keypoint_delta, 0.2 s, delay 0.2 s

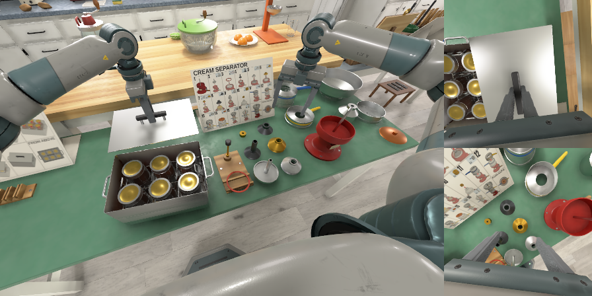R 260 425 526, 0 100 0, 91 0 -42, 100. L -268 436 484, -1 100 0, -28 -1 96, 18. Base. Camera 652, 0 79 61, 100 0 0

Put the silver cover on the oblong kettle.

R500500500500500500500500500 L527480391506501482494501516 B500500500
